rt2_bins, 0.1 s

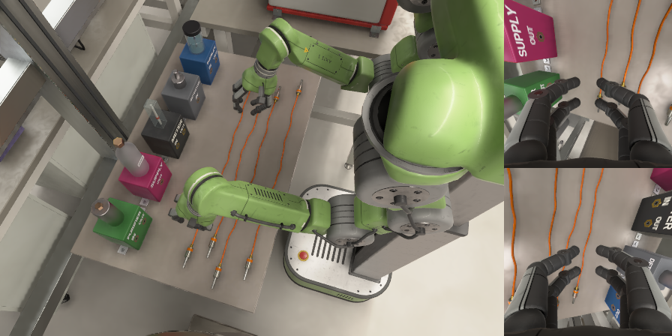R 419 -103 109, 32 16 -93, 89 27 36, 24, tips 18 -20 147, 18 20 146, -18 19 146, -18 -20 147. L 455 256 109, 36 0 -93, -93 0 -36, 24, tips 18 20 147, 18 -20 147, -18 -20 147, -18 20 147. Base. Camera 181 453 962, 18 -39 -90, -95 -30 -6

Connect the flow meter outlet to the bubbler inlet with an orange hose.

0 132 112 124 125 139 118 207 128 128 128 128 128 128 128 128 128 128 128 128 127 137 124 128 142 128 207 128 128 128 128 128 128 128 128 128 128 128 128 128 128 128
